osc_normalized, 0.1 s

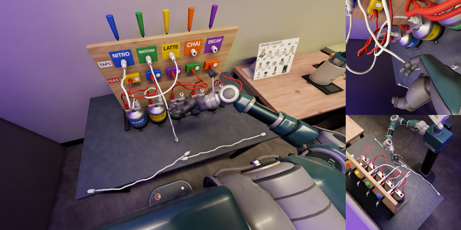R 390 -108 327, -27 96 2, 68 20 -71, 56, tips 15 11 124, 24 82 126, 6 82 125, -10 40 66, -22 39 59. Base. Head -16 56. Camera 120 -25 720, 54 -15 -83, -28 -96 0

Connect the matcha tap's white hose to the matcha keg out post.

[-0.035, -0.033, -0.169, -0.024, -0.120, -0.024, -0.18, 0.000, 0.000, 0.000, 0.000, 0.000, 0.000, 0.000, 0.000, 0.000, 0.000, 0.000, 0.000, 0.000, 0.000, 0.000, 0.000, 0.000, 0.000, 0.000, 0.000]
